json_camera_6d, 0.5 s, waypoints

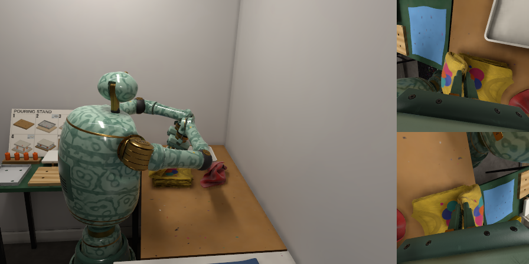R -149 142 1665, -46 85 25, -88 -40 -28, 6. L -162 94 1794, -47 85 23, 88 41 25, 7. Base. Camera 878, 7 -94 -34
{"right": {"position": [-0.149, 0.142, 1.665], "rotation": [0.140, 0.346, -0.928, -0.875, -0.395, -0.279], "gripper": 0.006}, "left": {"position": [-0.162, 0.094, 1.794], "rotation": [-0.116, -0.319, 0.941, 0.875, 0.415, 0.249], "gripper": 0.007}, "base": [0.000, 0.000, 0.000]}

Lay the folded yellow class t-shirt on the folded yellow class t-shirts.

{"right": {"position": [-0.102, 0.183, 1.689], "rotation": [0.140, 0.344, -0.929, -0.871, -0.403, -0.281], "gripper": 0.006}, "left": {"position": [-0.115, 0.138, 1.817], "rotation": [-0.119, -0.314, 0.942, 0.869, 0.426, 0.252], "gripper": 0.006}, "base": [0.000, 0.000, 0.000]}
